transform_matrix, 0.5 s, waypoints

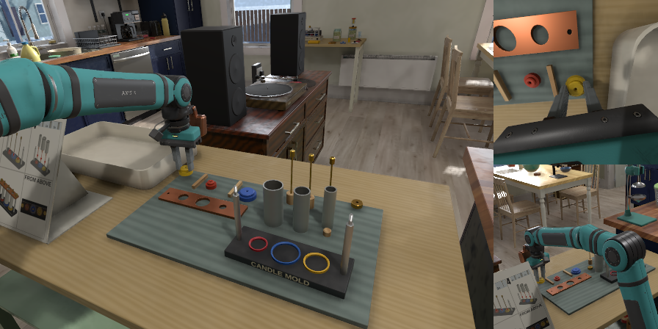R 803 -26 60, 1 0 -100, -4 100 0, 29. Camera 120 -495 489, 82 32 -48, 34 -94 -5
matrix: -0.999 -0.041 0.005 0.803 -0.041 0.999 0.001 -0.026 -0.005 0.001 -1.000 0.060; gripper: 0.029

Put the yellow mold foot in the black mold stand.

matrix: -0.919 -0.394 0.000 0.740 -0.394 0.919 -0.001 -0.136 0.001 -0.001 -1.000 0.138; gripper: 0.020
